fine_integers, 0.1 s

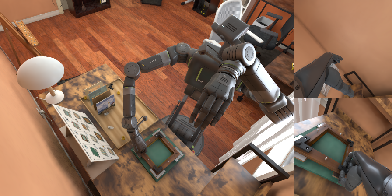R 520 -149 38, -2 2 -100, 33 94 2, 4, tips 18 33 106, 18 60 107, 7 45 65, -10 42 58, -22 41 52. L 569 39 710, 59 0 -81, -81 0 -59, 96, tips 15 12 123, 21 -106 124, 4 -106 125, -13 -107 122, -28 -104 102. Base. Camera 893 35 1145, -53 -27 -81, -56 82 8
52010,-14932,3807,-5226,-30761,-321,432,1801,3291,10586,1821,5990,10687,669,4456,6472,-1037,4167,5761,-2177,4129,5189,56885,3863,70960,-18616,18608,-6015,9600,1502,1198,12309,2111,-10567,12423,395,-10621,12529,-1256,-10690,12155,-2816,-10437,10222,0,0,0

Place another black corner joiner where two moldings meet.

51997,-14979,3724,-5228,-30761,-302,50,1746,3425,10526,1833,5609,10564,670,4464,6473,-1055,4184,5751,-2140,4131,5172,56890,3832,70959,-18619,18611,-6009,9600,1502,1197,12309,2111,-10563,12424,395,-10617,12530,-1256,-10692,12153,-2815,-10435,10223,-17,-12,-3
